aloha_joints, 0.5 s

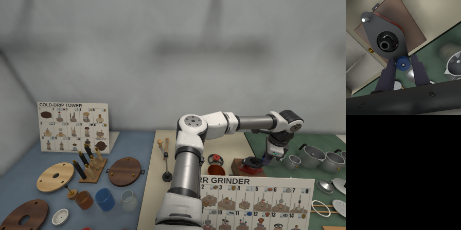R joints -1 91 93 81 89 87 -147, 698 -379 928, 1 0 -100, 92 -39 1, 29. Torso joints 682. Base. Camera 257 6 1488, 80 5 -60, 6 -100 0
[-0.015, 1.590, 1.622, 1.418, 1.554, 1.518, -2.574, 0.27, 0.682, 0.000, 0.000, 0.000]

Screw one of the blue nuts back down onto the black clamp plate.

[-0.014, 1.591, 1.623, 1.418, 1.552, 1.519, -2.271, 0.00, 0.682, 0.000, 0.000, 0.000]
